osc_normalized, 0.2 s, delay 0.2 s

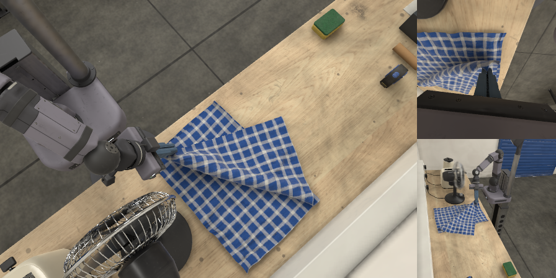R 317 218 86, 5 48 -88, -100 9 0, 2. Camera 536 183 926, -20 16 -97, 63 78 0

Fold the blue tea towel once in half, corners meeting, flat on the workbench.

[-0.018, -0.059, -0.078, 0.000, 0.000, 0.000, 0.96]
